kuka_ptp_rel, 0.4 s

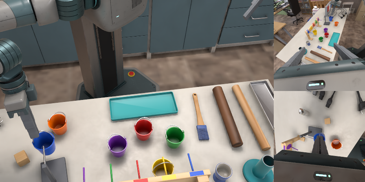R joints 84 110 -69 131 90 -90 140, 334 -591 160, 24 -13 -96, -84 47 -28, 2. L joints 87 33 -51 83 118 -87 140, 643 73 357, -6 -79 -61, -99 11 -4, 128. Torso joints 604. Camera 839 -663 881, -44 44 -79, 70 71 0

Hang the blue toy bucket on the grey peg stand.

R: PTP_REL {A1 -1.09, A2 -2.54, A3 -0.73, A4 -3.70, A5 -1.53, A6 1.00, A7 -1.20}
R: GRIP(0.0)
L: PTP_REL {A1 0.00, A2 -0.03, A3 -0.01, A4 -0.07, A5 -0.02, A6 -0.01, A7 -0.03}
